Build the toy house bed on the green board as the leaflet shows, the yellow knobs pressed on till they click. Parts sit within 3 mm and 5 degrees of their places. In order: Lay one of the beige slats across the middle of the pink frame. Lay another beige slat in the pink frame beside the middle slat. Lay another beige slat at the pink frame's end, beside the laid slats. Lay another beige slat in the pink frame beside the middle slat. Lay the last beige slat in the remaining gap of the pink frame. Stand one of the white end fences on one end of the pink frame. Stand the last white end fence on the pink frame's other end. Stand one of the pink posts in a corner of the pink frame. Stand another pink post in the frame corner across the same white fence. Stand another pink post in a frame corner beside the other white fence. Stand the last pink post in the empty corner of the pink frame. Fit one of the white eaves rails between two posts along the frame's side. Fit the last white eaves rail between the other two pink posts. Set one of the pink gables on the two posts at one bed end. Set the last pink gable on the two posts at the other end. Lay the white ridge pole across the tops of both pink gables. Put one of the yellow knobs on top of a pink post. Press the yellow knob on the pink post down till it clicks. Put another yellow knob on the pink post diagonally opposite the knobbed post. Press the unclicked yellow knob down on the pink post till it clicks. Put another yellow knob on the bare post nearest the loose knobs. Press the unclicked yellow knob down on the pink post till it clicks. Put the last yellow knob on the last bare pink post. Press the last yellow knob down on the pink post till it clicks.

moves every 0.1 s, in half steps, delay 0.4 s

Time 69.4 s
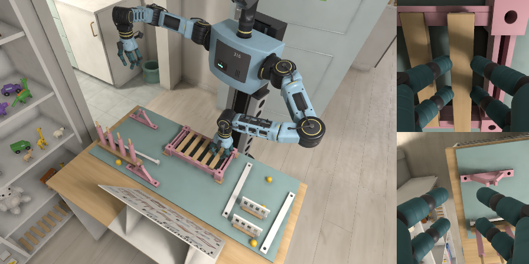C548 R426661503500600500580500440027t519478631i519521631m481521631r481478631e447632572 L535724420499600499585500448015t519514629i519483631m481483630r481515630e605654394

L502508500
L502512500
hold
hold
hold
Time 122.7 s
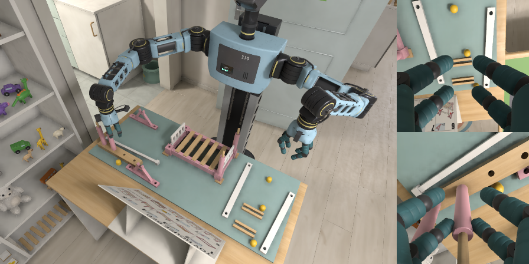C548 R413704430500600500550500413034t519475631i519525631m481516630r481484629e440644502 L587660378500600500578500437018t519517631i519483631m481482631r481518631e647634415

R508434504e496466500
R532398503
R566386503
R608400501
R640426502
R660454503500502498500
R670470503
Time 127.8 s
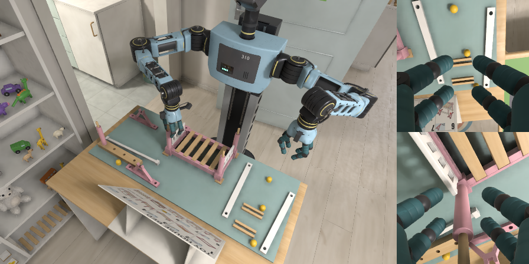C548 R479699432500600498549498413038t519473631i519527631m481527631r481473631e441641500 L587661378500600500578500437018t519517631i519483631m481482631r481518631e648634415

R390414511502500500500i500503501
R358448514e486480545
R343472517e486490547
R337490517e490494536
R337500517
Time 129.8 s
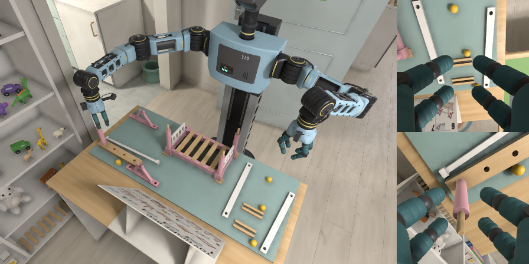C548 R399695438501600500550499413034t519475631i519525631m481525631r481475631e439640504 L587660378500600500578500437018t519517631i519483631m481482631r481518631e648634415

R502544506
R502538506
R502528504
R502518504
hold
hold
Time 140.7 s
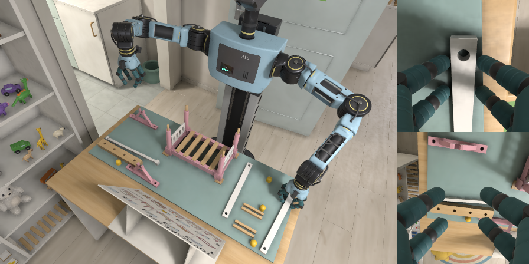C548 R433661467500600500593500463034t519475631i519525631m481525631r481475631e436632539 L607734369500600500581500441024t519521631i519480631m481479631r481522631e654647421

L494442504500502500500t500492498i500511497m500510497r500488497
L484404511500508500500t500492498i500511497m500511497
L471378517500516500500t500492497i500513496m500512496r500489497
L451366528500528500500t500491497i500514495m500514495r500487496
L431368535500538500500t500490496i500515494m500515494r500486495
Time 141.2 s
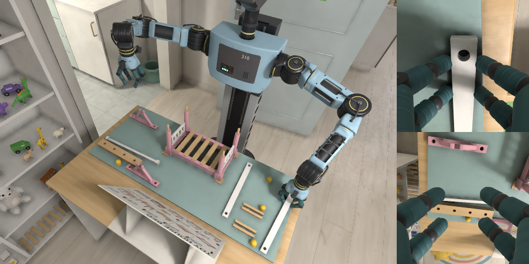C548 R433661467500600500593500463034t519475631i519525631m481525631r481475631e436633539 L607732369500600500581500441019t519518631i519483630m481483630r481519630e654646421

L414378544500548500500i500517493r500485494
L400388550500554500500t500489496i500518493m500517493r500484494e469490467
L390400557502562502500t500488496i500519492m500518492r500483493e454492456
L382410559502566502500i500520491m500520491r500481492e442490448
L379420563502568502500t500487495i500521491m500521491r500480492e428492443
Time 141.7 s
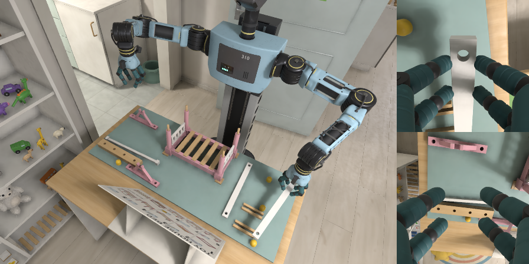C548 R433661467500600500593500463034t519475631i519525631m481525631r481475631e436632539 L598708373500600499570500429018t519518631i519483631m481483631r481518631e656642422

L373428565500570502500t500486494i500522490m500521490r500479491e413488440
L371436565500572502500t500485494i500523489m500523489r500478490
L369440568500572502500t500484494i500525489m500524489r500477490
L369446568500574502500i500526488m500525488r500475489
L367454570500574502500t500483493i500527487m500526487r500474488
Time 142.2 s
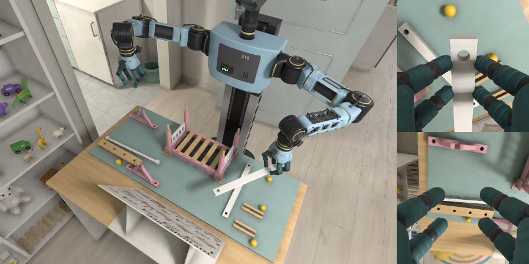C548 R433661467500600500593500463034t519475631i519525631m481525631r481475631e436632539 L572688385499600500528500404018t519517630i519483630m481483631r481518630e644640412

L367468570500576502500t500482493i500528486m500527487r500473487
L371488567500572504500t500482492i500529485m500528485r500472486e373492479
L398516554500558504500t500481491i500530484m500529484r500471485
R502498502 L431540537500538504500t500480491i500531483m500530483r500470484
L467538519500520502500i500532482m500531483r500469483
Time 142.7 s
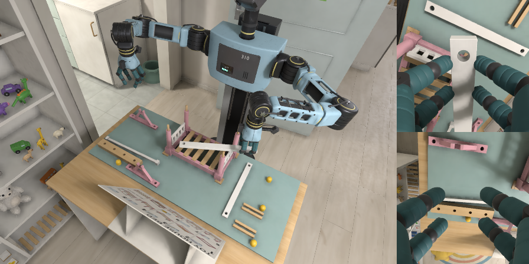C548 R433661467500600500593500463034t519475631i519525631m481525631r481475631e436632539 L545677398500600500476500403017t519517630i519483630m481483631r481517630e620638402

Lt500479490i500533481m500532481r500468482
Lt500478490i500534480m500533480r500467481
L502502500i500535479m500534479
Lt500477489i500536478m500535479r500466480
L502500500500500502500t500476488i500537477m500536478r500465478
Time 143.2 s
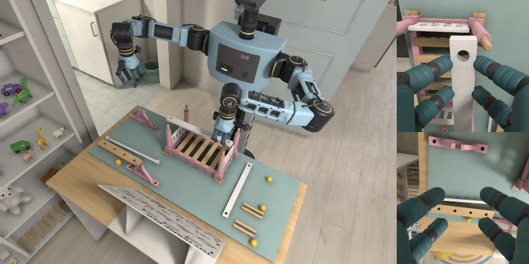C548 R433661467500600500593500463034t519475631i519525631m481525631r481475631e436632539 L530682406500600501450500413017t519517630i519483630m481483630r481517630e606639400

hold
L500500494
L495502480500500504500
L491504470
L489506466502500504500
L491506472
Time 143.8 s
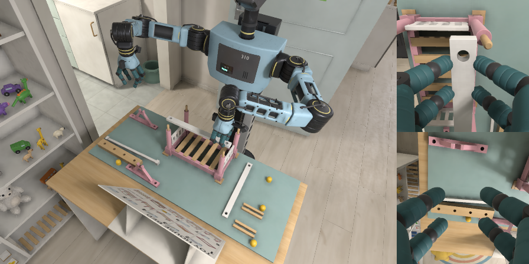C548 R433661467500600500593500463034t519475631i519525631m481525631r481475631e436632539 L530682405499600501449500414017t519517630i519483630m481484630r481517630e606639400

L493506484
L498506492
L500510498
L502512500i500538476m500537477r500464478
L502514500
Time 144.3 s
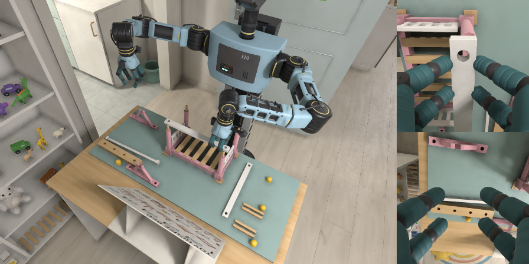C548 R433661467500600500593500463034t519475631i519525631m481525631r481475631e436632539 L527684400497600502449500414017t519517630i519483630m481484630r481517630e605640400

L504510500
L504506500
hold
hold
hold
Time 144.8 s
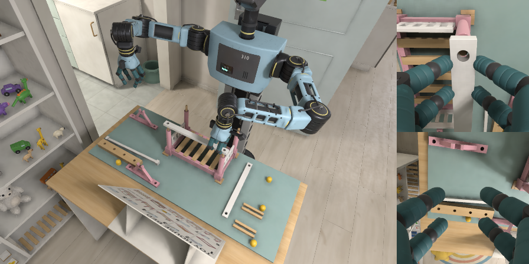C548 R433661467500600500593500463034t519475631i519525631m481525631r481475631e436632539 L527686399497600502449500414017t519517630i519483630m481484630r481517630e605641400

L502498502
L502500502
L502514502
L502528502
L502536502
L502534502
L504522500
hold
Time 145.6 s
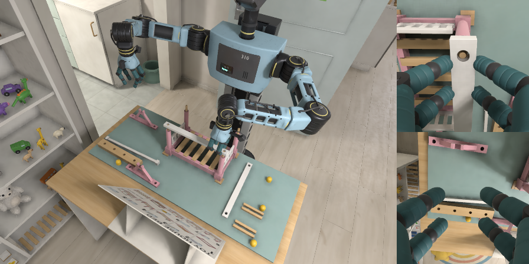C548 R433661467500600500593500463034t519475631i519525631m481525631r481475631e436632539 L527688399497600502449500414017t519517630i519483630m481484630r481517630e605642400

hold
L502500502
hold
hold
Lt500488496i500521491m500520491r500480491
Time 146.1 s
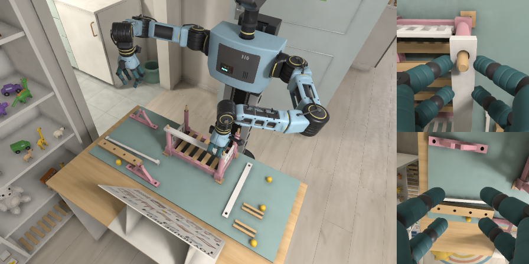C548 R433661467500600500593500463034t519475631i519525631m481525631r481475631e436632539 L527693399497600502449500414017t519517630i519483630m481484630r481517630e605644400

Lt500500501i500499500m500499500r500499500
Lt500502500i500498500m500498500r500502500
Lt500504500i500496500m500496500r500504500
Lt500504500i500496500m500496500r500504500
Lt500503500
Lt500502500i500497500m500497500r500503500
Lt500502500i500497500m500497500
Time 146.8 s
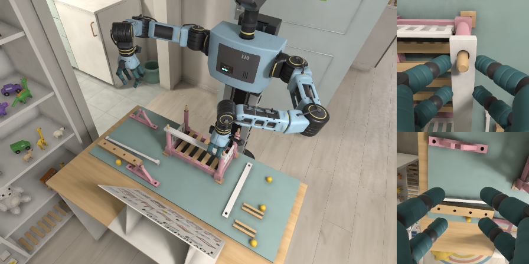C548 R433661467500600500593500463034t519475631i519525631m481525631r481475631e436632539 L527693399497600502449500414023t519519630i519480631m481481631r481520631e605644400

Lt500502500r500502500
hold
L504482502
L504454502500498500500t500501500m500499500r500501500
L516420503500486500500e506464498
L534398507500464500500e520454497
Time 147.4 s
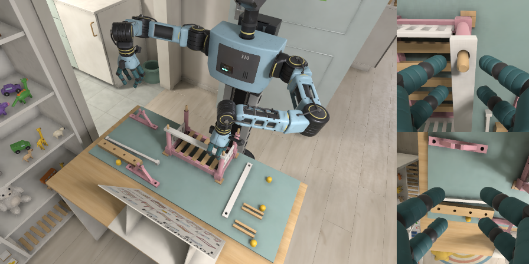C548 R433661467500600500593500463034t519475631i519525631m481525631r481475631e436632539 L527693399497600502449500414032t519524631i519476631m481476631r481524631e605644400

Re500498498 L556412510500440498500e542460500
L575454513502420498500
L585506514504408496500
L589548514504402496500
L589576514504400496500
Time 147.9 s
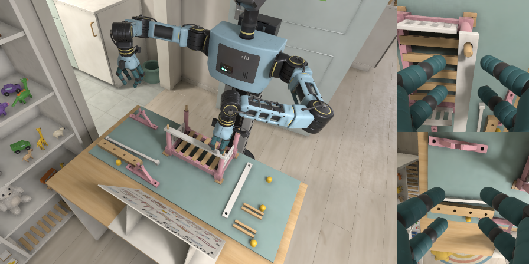C548 R433661467500600500593500463034t519475631i519525631m481525631r481475631e436632539 L532678400496600500469499405033t519525631i519475631m481475631r481525631e609638400

L589594514502400496500
L589606516502400498500
L589616516502402498500
L587628516502406498500
L581638515502412498500e566528537
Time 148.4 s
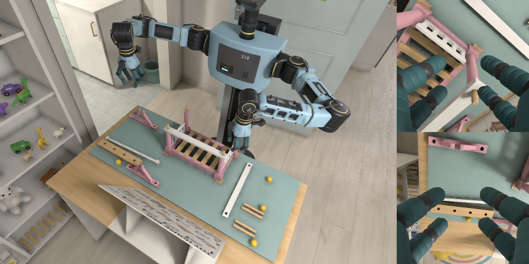C548 R433661467500600500593500463034t519475631i519525631m481525631r481475631e436632539 L550689403498600500537501407033t519525631i519475631m481475631r481525631e625642403

L565636513500428498500e543524528
L544622510500452498500e521526517
L524590507500474500500
L512552503500488500500
L504520502
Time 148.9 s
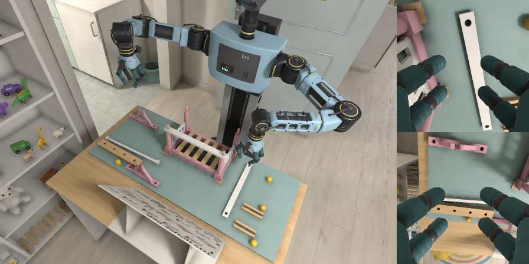C548 R433661467500600500593500463034t519475631i519525631m481525631r481475631e436632539 L564714406499600500582501443033t519525631i519475631m481475631r481525631e641648411

hold
hold
hold
L498520500500502500500
L498538500500504498500
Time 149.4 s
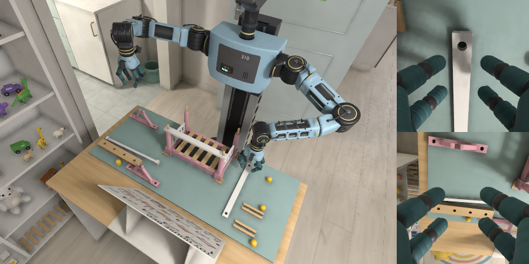C548 R433661467500600500593500463034t519475631i519525631m481525631r481475631e436632539 L567725406499600500588501453033t519525631i519475631m481475631r481525631e642651412

L498546500
L500542502
L500528502
L500518502
L502510502
hold
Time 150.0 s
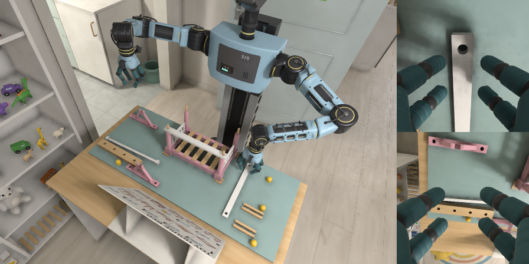C548 R433661467500600500593500463034t519475631i519525631m481525631r481475631e436632539 L567731406500600500588500452033t519525631i519475631m481475631r481525631e640654411

hold
hold
Lt500491500i500504500m500504500r500496500
hold
Lt500496500i500504500
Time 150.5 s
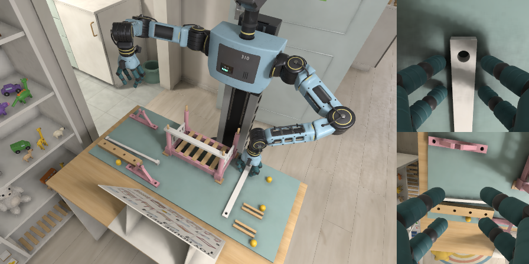C548 R433661467500600500593500463034t519475631i519525631m481525631r481475631e436632539 L567734406500600500588500452033t519525631i519475631m481475631r481525631e639655411

L502500500t500497500i500504500m500505500r500496500
Li500504500r500496500
Li500504500m500501500
Lt499500500i500501500m500501500r500499500
Lt500488496i500519493m500519494r500483494
Lt500477488i500535481m500535482r500468482
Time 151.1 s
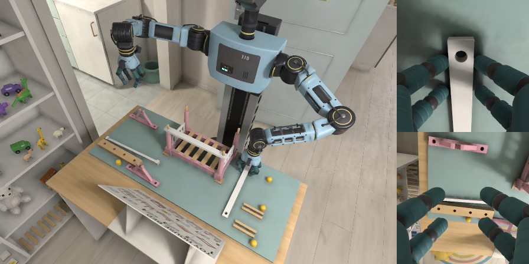C548 R433661467500600500593500463034t519475631i519525631m481525631r481475631e436632539 L567734406500600500588500452022t519518631i519479631m481477631r481520631e639655411

Lt500472484i500542472m500541474r500461474
L502484502t500476486i500539476m500536478r500466478
L502456502t500478488i500536478m500534480r500468481
L500418502t500479489i500536479m500534481r500469482
L498386504500504500500t500478489i500537478m500534480r500468481
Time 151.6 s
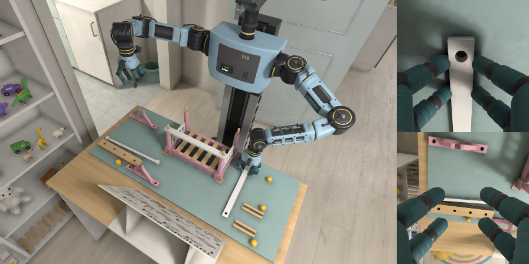C548 R433661467500600500593500463034t519475631i519525631m481525631r481475631e436632539 L567734406500600500588500452017t519515630i519481631m481482630r481515630e639655411

L496362506500510500500
L494348508500516500500t500477488i500538477m500535479r500467480
L490344510500524500500e500452492
L485342515500532500500e487454487
L477346523500548500500e473454479
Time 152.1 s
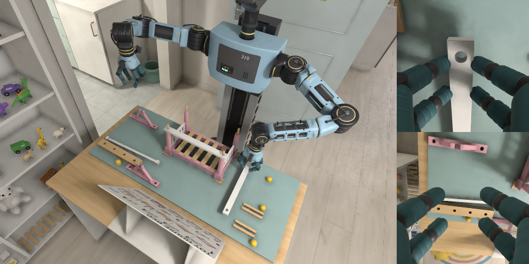C548 R433661467500600500593500463034t519475631i519525631m481525631r481475631e436632539 L567718407500600500587500450017t518515629i519481631m481482630r481515630e642650412

L467354531500564500500e455458472
L459376536500578500500e441464470
L456402540500588500500e439468471
L454432542500592500500
L452456542500594502500
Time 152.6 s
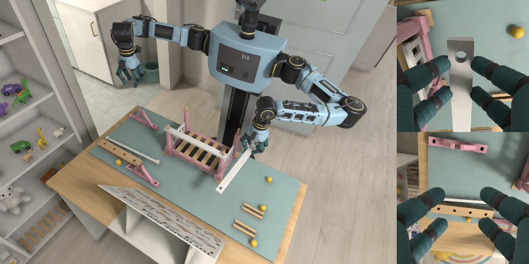C548 R433661467500600500593500463034t519475631i519525631m481525631r481475631e436632539 L564689409499600500575500433017t518515629i519481631m481482630r481515629e639640409

L452474542500594502500
L454486542500594502500
L454500542500592502500
L454518542500592502500
L459540536500580502500t500478489
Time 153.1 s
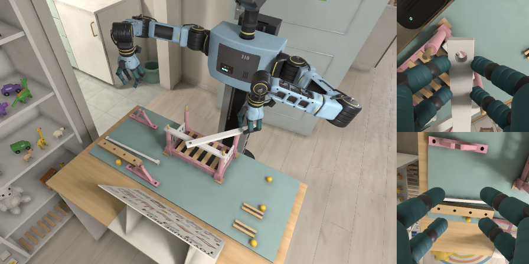C548 R433661467500600500593500463034t519475631i519525631m481525631r481475631e436632539 L554673417499600500521500402017t518515629i519481631m481482630r481515629e626636403

L471560525500558502500
L485560517500534502500
L496540508
hold
L502504502500502502500
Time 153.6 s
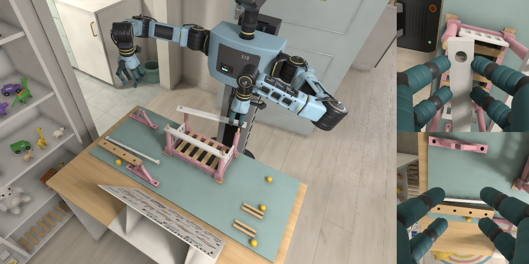C548 R433661467500600500593500463034t519475631i519525631m481525631r481475631e436632539 L544676425499600501459500409017t518515629i519481631m481482630r481515629e615639401

hold
L502500502500500502500
hold
hold
L510502512500500500500e506496500
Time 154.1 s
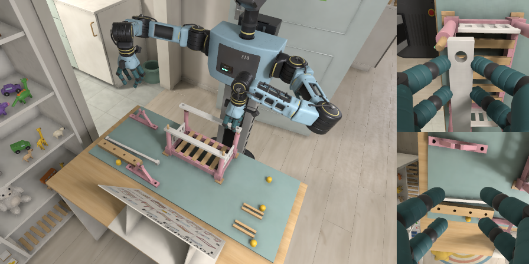C548 R433661467500600500593500463034t519475631i519525631m481525631r481475631e436632539 L542682426498600501450500414017t518515629i519481631m481482630r481515629e614642401

L517504521502502498500e502494502
L521506527
L519506527502502498500
L515508519
L508506512
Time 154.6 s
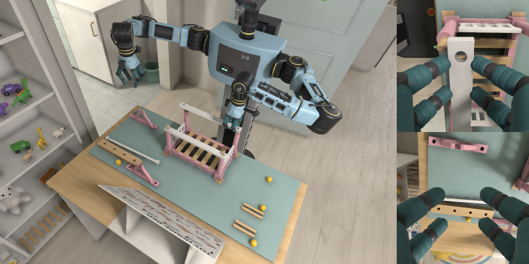C548 R433661467500600500593500463034t519475631i519525631m481525631r481475631e436632539 L543683427498600501449500414017t518515629i519481631m481482630r481515629e615641401

L504508504i500538476r500468481
L502510502502500500500
L502514502
L504514502
hold
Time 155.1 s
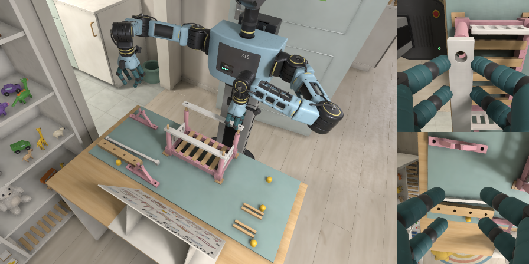C548 R433661467500600500593500463034t519475631i519525631m481525631r481475631e436631539 L546684431500600501449501414017t518515629i519481631m481482630r481515629e616642401

hold
hold
hold
hold
hold
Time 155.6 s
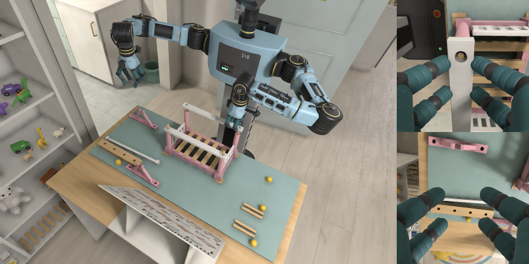C548 R433661467500600500593500463034t519475631i519525631m481525631r481475631e436631539 L546687431500600502449502414017t518515629i519481631m481482630r481515630e616643401

hold
hold
L504514500
L502528500
L502538500
L502534502
L504524502
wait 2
Lt500478490i499538475m499536478r499468481
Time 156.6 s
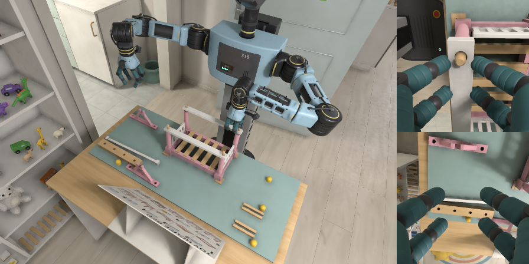C548 R433661467500600500593500463034t519475631i519525631m481525631r481475631e436631539 L546692431500600502449502414017t518515629i519481631m481482630r481515630e617645401

hold
hold
hold
R502488504502488500500t500505500i500495500m500495500r500505500 Lt500488496i500521491m500519492r500482493
R504482510502472498500 Lt500499500i500499500m500499500r500499500
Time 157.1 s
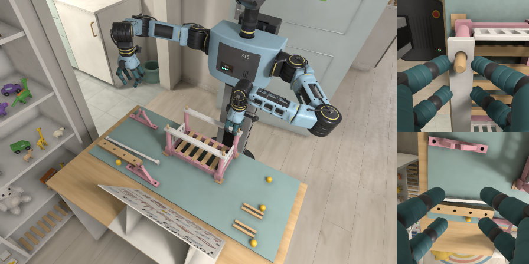C548 R433661467500600500593500463034t519475631i519525631m481525631r481475631e436631539 L546693431500600502449502414017t518515630i519482630m481482630r481515630e617646402

R505506516504450498500t500505500 Lt500502500i500498500m500498500r500502500
R505544522504432496500t500504499i500495499m500495499r500505499 Lt500504500i500496500m500496500r500504500
R505580526506418494500t500509497i500486495m500487496r500513496 Lt500507500i500496500m500495500r500506500
R503600530506410492500t499500500i500499500m500499500r500501500 Lt500508500i500495500m500495500r500507500
R505608530506406492500t500498501i500502501m500502501r500498501 Lt500505501i500497501m500497501r500505501
R505610532504404492500
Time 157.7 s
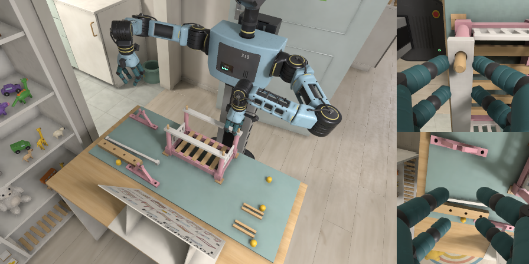C548 R433660469501600502598499480024t519480631i519520631m481521631r481480631e436632540 L546693431500600502449502414022t518517630i519479631m481479631r481517630e617646402

R505610530502404490500i500504501
R505610530502406490500 L502496500r500501500
R505612528501412488500 L502474500
R505612526502422490500 L506446496498496500500
R505608520500444492500 L517414479498484500500
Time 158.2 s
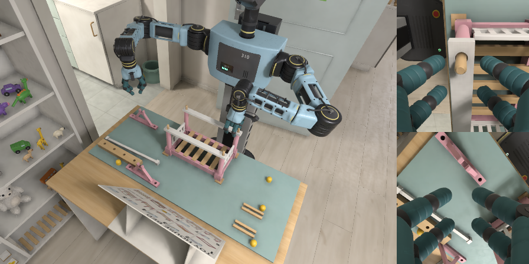C548 R434681475504600507590493543021t518481631i519518631m481518631r481482631e437637547 L546693431500600502449502414034t518525631i519475631m481475631r481524631e617646402

R505594514500464496500 L534396459500468498500
R504562508 L553398432500448498500
L570412413500432498500
R502508500 L582430396500420498500
L589440390500414498500
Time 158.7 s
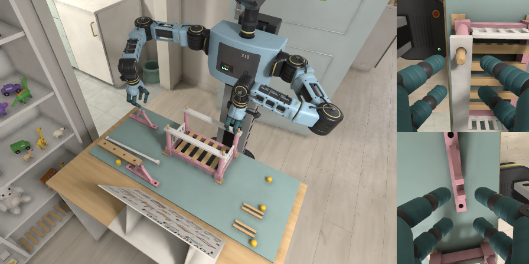C548 R434704480507599511554487583023t519481631i519520631m481519631r481481631e438640549 L547684429499600501453501412033t518525631i519475631m481475631r481525631e619641402

L591446386500410498500e582478539
L591448384498410498500
L589448386498410498500
L587450388498412498500
L584458394498416498500
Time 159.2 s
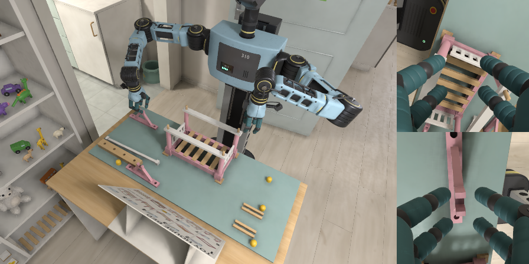C548 R434710480507599512550487586023t519481631i519520631m481519631r481481631e438641549 L564667408499600502507502400033t518525631i519475631m481475631r481525631e637635408

L578472401498422498500
L565498419498436498500
R502500502 L550522440498452496500
L531526467498472498500
L515518485498486498500
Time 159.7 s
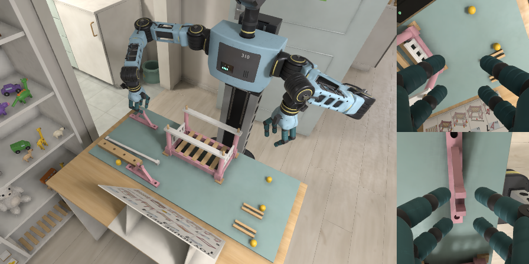C548 R434710480507599512550487586023t519481631i519520631m481519631r481481631e438641549 L579658388499600501558502419033t518525631i519475631m481475631r481525631e646633413

hold
hold
hold
hold
hold
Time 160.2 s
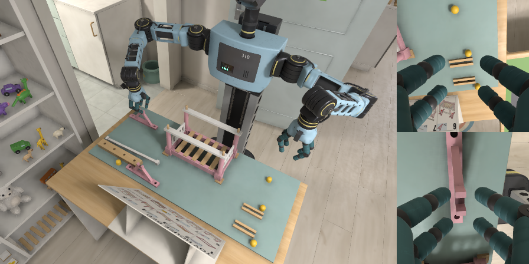C548 R434710480506599512550487586023t519481631i519520631m481519631r481481631e438641549 L587660378499600501578501437033t518525631i519475631m481475631r481525631e648634415

R502526500 L502498502
R502550500498500500500
R502562500
R502556502
R500538502
R502524502
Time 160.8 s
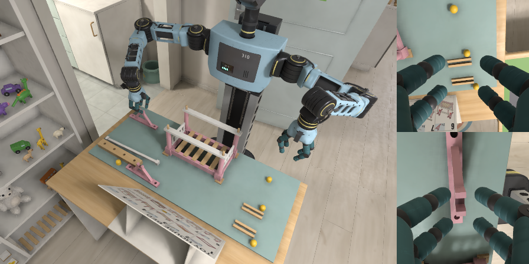C548 R434712480506599512550487586023t519481631i519520631m481519631r481481631e438642548 L587661378500600500578500437033t518525631i519475631m481475631r481525631e648634415

R502512502
hold
hold
R500500502
hold
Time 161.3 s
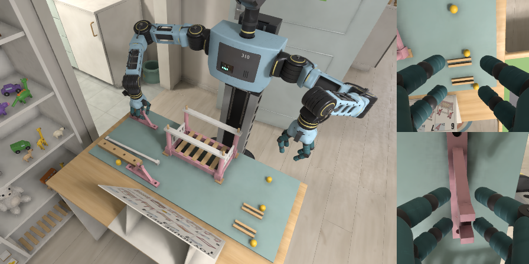C548 R435722480507599511550487586023t519481631i519520631m481519631r481481631e437643546 L587660378500600500578500437033t518525631i519475631m481475631r481525631e648634415

hold
Rt500505500i500495500m500495500r500505500
hold
Rt500506500
Rt500506500i500495500m500495500r500505500
Rt500505500i500495500m500495500r500505500
Ri500495500m500495500
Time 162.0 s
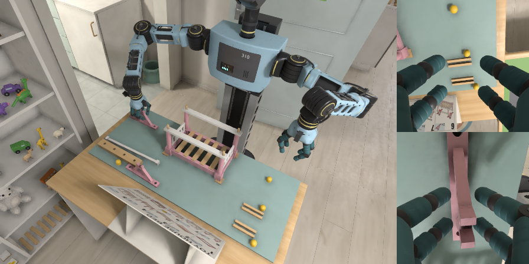C548 R434722480507599511550487586017t519484631i519517631m481516631r481484631e437643546 L587661378500600500578500437033t518525631i519475631m481475631r481525631e648634415

Rt500506497i500491497m500491497r500508497
Rt500516492i500477488m500477488r500522488
R502484502t500522488i500470481m500470481r500530481
R504458500500504500500t500518490i500473484m500474484r500526484
R518428489500516500500i500474485m500475485r500525485
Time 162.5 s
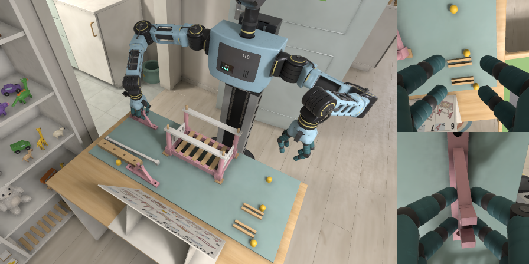C548 R434722480506599511550487586008t519489631i519513632m481512631r481488631e437643546 L587661378500600500578500437033t518525631i519475631m481475631r481525631e648634415

R535406477498536502500i500473484m500474484r500526484
R556394462498556504500t500519490i500471482m500472483r500528483e494480488
R572390451498574504500t500521489i500469480m500470481r500530481e491480474
R584388442498584502500t500522488i500468479m500469480r500531480e488482460
R590388440498590500500e486482449
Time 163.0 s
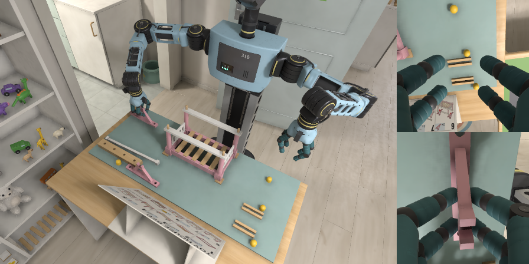C548 R437713478507599510556488582006t519490630i519512631m481511630r481489630e437642548 L587660378500600500578500437033t518525631i519475631m481475631r481525631e648634415

R591386438498592500500e488480440
R592386440498594498500e489476432
R592386440498594496500e491472426
R592386440498594494500e495468420
R588392442498590494500e500462414
